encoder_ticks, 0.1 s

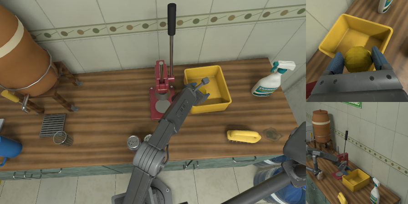R joints 43 34 82 125 -20 -114, 444 -441 1040, 37 -72 -59, -89 -45 -1, 74. Camera 62 -164 1809, 45 -4 -89, -24 -97 -7
2533,2438,2979,3468,1822,757,74

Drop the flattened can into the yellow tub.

2545,2534,2866,3519,1841,680,67
